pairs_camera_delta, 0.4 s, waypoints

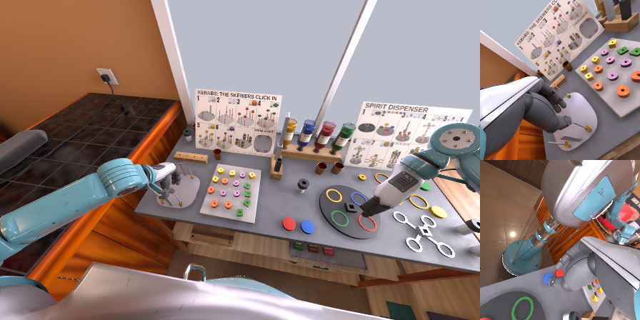R 356 138 438, 0 66 75, -89 35 -30, 10, tips 15 29 124, 16 65 125, 6 44 74. L -235 93 570, 0 66 75, -15 74 -65, 19, tips 15 -30 124, 21 -64 125, 4 -64 125. Base. Head 9 49. Camera 622, 0 -66 -75

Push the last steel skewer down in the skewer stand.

R: position x=+0 y=+0 z=+0 grip=+1 thumb thumb_x=-1 thumb_y=+0 thumb_z=+0 index index_x=-1 index_y=+0 index_z=+0 middle middle_x=+0 middle_y=+0 middle_z=-1 | L: position x=+18 y=-83 z=+83 grip=+1 thumb thumb_x=+0 thumb_y=+0 thumb_z=+0 index index_x=+0 index_y=+0 index_z=+0 middle middle_x=+0 middle_y=+0 middle_z=+0 | head pan=+0.1 tilt=+0.0
